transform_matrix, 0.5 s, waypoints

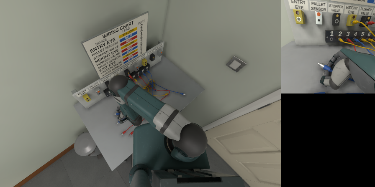R 325 353 -3, -7 63 -78, 98 18 5, 6, tips 19 30 105, 19 58 108, 6 44 74. Camera 5 172 941, 47 -1 -88, -2 -100 0
matrix: -0.169 0.983 -0.071 0.325 0.760 0.176 0.625 0.353 0.627 0.052 -0.777 -0.003; gripper: 0.006; thumb: 0.019 0.030 0.105; index: 0.019 0.058 0.108; middle: 0.006 0.044 0.074

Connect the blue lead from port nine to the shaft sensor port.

matrix: -0.171 0.983 -0.071 0.324 0.760 0.177 0.625 0.352 0.627 0.053 -0.777 0.013; gripper: 0.000; thumb: 0.018 0.037 0.104; index: 0.020 0.053 0.105; middle: 0.006 0.044 0.069
